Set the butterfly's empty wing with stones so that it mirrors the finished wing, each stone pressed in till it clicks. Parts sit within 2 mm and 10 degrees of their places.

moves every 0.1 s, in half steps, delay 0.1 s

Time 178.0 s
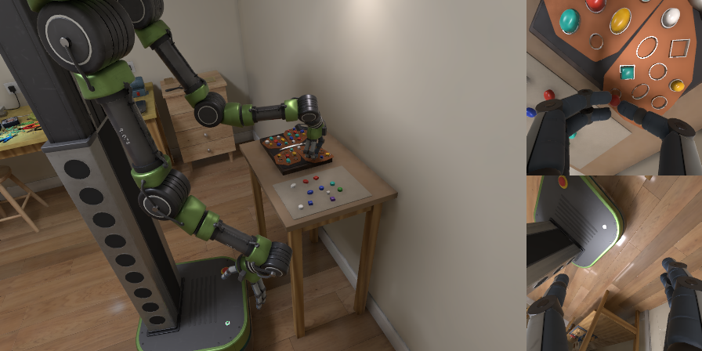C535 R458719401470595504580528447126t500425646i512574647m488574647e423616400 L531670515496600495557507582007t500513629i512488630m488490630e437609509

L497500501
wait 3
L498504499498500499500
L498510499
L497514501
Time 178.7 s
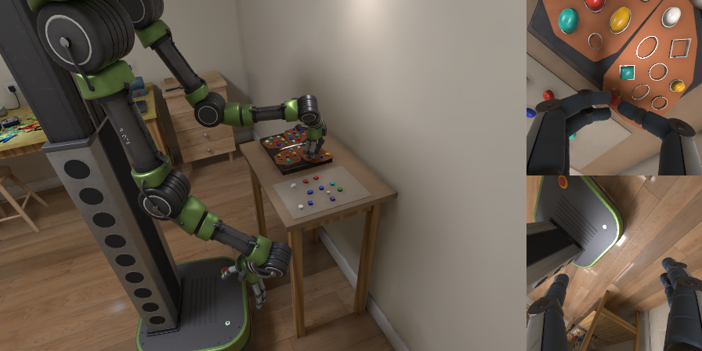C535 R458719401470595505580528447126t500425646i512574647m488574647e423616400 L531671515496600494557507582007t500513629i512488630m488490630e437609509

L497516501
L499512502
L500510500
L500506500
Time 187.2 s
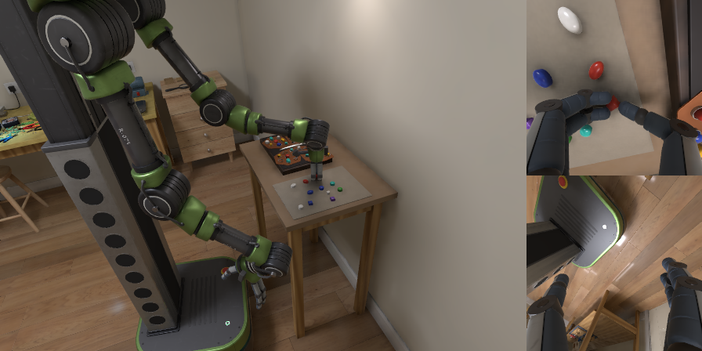C535 R458719401470595505580528447126t500425646i512574647m488574647e423616400 L529678492500600500510500600009t500514629i512488630m488489630e446603498

L493448562497484501500
L492448584496478500500
L490460605496476500500
L488478618496474500500
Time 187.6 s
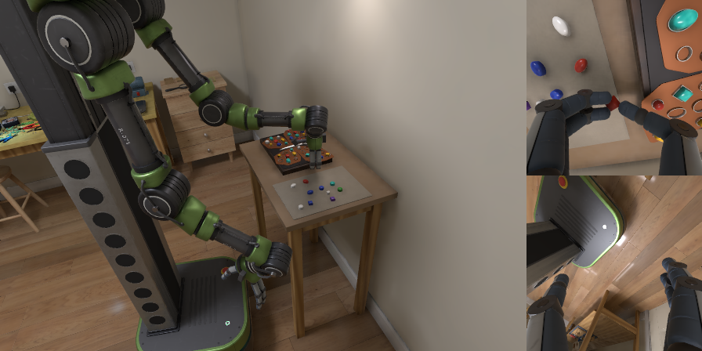C535 R458719401470595505580528447126t500425646i512574647m488574647e423616400 L529670502500600498500502600009t500514629i512488630m488489630e444605502

L487490624497476501500
L487496624497476501500
L486502619498476499500
L487508608496474498500
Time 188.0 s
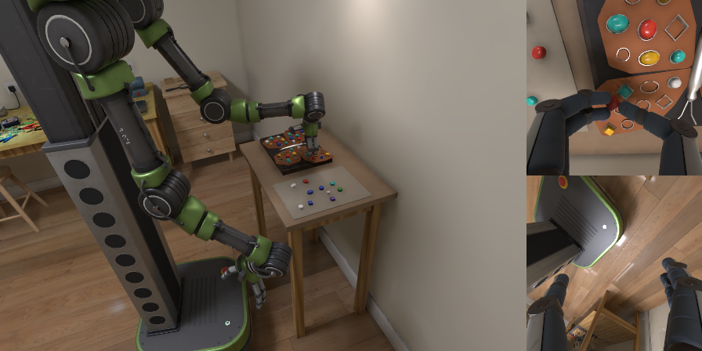C535 R458719401470595505580528447126t500425646i512574647m488574647e423616400 L527669525500600495484505599009t500514629i512488630m488489630e443606511

L490510589496476498500
L492510572498478499500
L494508551498484499500
L497504532498488499500m500501500
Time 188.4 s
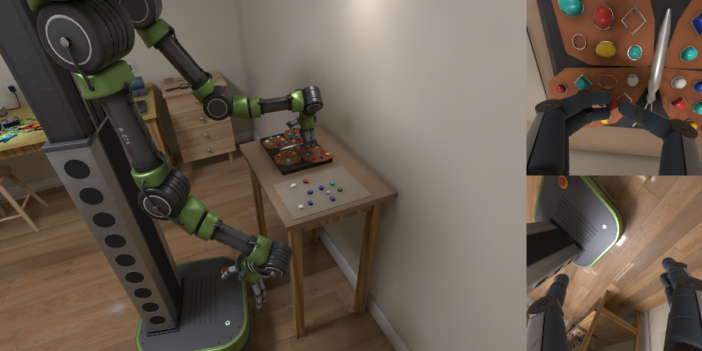C535 R458719401470595504580528447126t500425646i512574647m488574647e423616400 L526671538502600493472507596009t500514629i512488630m488489630e444605516

L498502517
L498500508500496500500t500498499
hold
Li500502500
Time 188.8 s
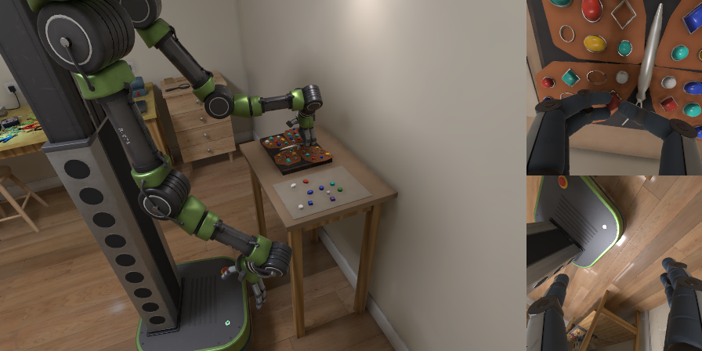C535 R458719401470595504580528447126t500425646i512574647m488574647e423616400 L526671541502600492469508595008t500514628i512488630m488489631e444605517

hold
Lm500502499
hold
hold
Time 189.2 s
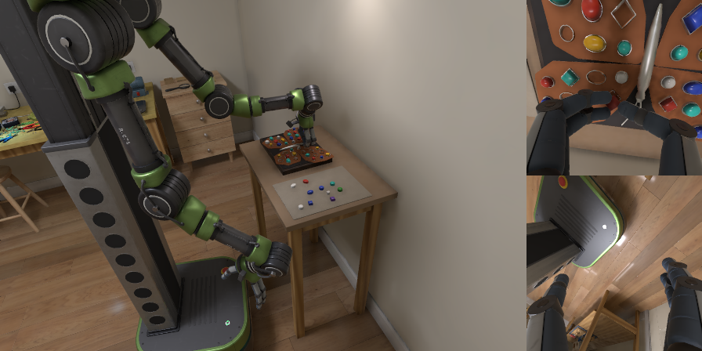C535 R458719401470595504580528447126t500425646i512574647m488574647e423616400 L526671541502600493469508595008t500513628i512488631m488489631e444605517

L498500499496502495500
L498498499490506493500
L496500498485508490500
L498498499480510487500
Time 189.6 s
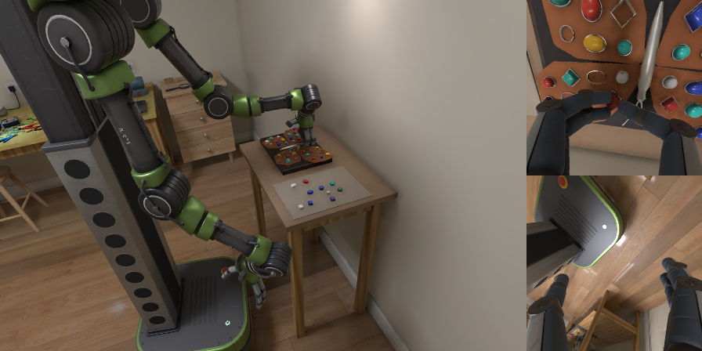C535 R458719401470595504580528447126t500425646i512574647m488574647e423616400 L526671540504599490471511595008t500513628i512488631m488489631e443605517

L498500499478510486500
L497498501478510486500
L498498499480510487500
L497498501483508489500
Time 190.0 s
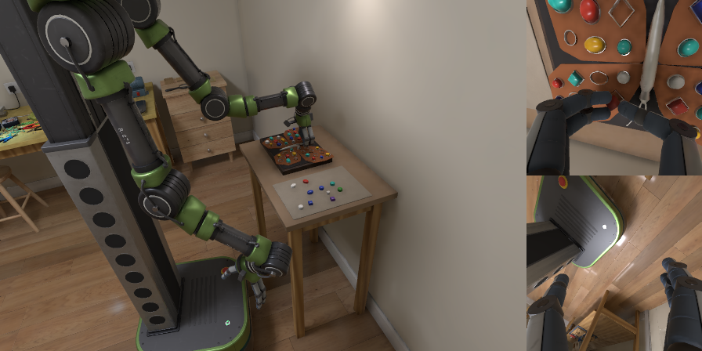C535 R458719401470595504580528447126t500425646i512574647m488574647e423616400 L526671540510597477477525594008t500513628i512488631m488489631e440607519

hold
L498498499494502495500
hold
L498500499
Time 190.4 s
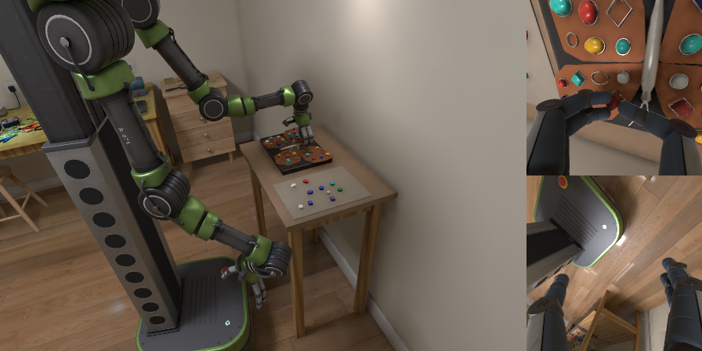C535 R458719401470595504580528447126t500425646i512574647m488574647e423616400 L526671540514595471481532593008t500513628i512488631m488489631e437608520

hold
Li500503499
hold
hold
L498502499500502500500
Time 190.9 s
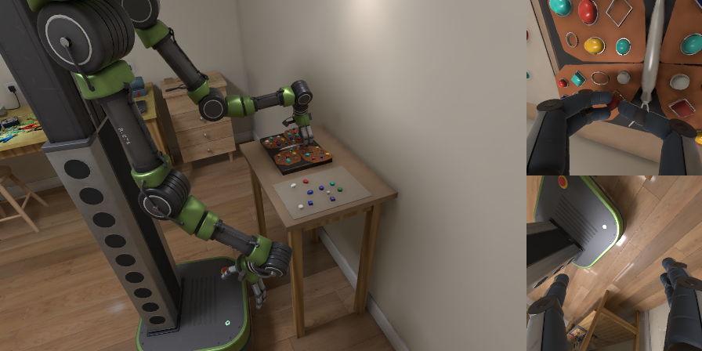C535 R458719401470595504580528447126t500425646i512574647m488574647e423616400 L526671540514594470481532593007t500513628i512489631m488489631e437608520

L497504501
L497506501
L497508501
L498506499
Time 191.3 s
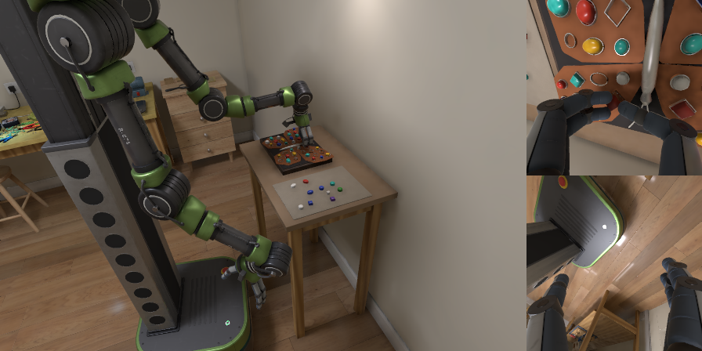C535 R458719401470595504580528447126t500425646i512574647m488574647e423616400 L526672540514594470482532593007t500513628i512489631m488489631e437608520

L498506499
hold
Lt500499500i500502498m500501500
Lt500499500i500501499
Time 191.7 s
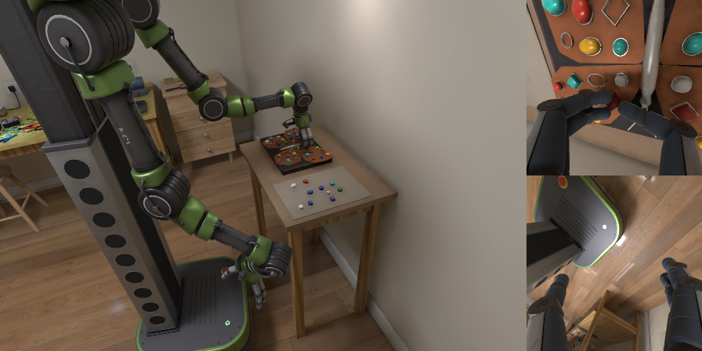C535 R458719401470595504580528447126t500425646i512574647m488574647e423616400 L526673540514594470482532593007t500513628i512489631m488489631e437608520

Lt500501500i500499500m500499500
Lt500502500i500498500m500498500
Lt500504500i500496500m500496500
Lt500504500m500496500
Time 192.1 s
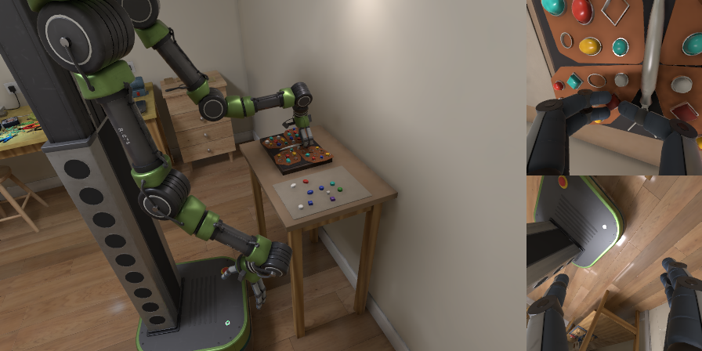C535 R458719401470595504580528447126t500425646i512574647m488574647e423616400 L526673540514594470482532593009t500514628i512488631m488488631e437608520

Lt500504500
Lt500501501i500497500m500497500
hold
Lt500500501i500499499
hold
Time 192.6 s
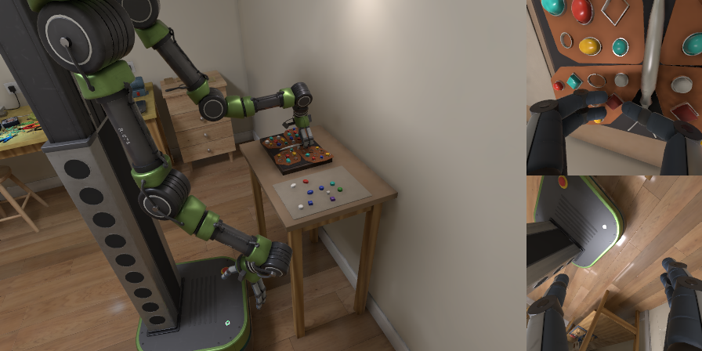C535 R458719401470595504580528447126t500425646i512574647m488574647e423616400 L526673540514594470482532593018t500518629i512483631m488483631e437608520

hold
L500490500503500504500
L499482497508500506500
L504474484514502512500
L506474471519504515500
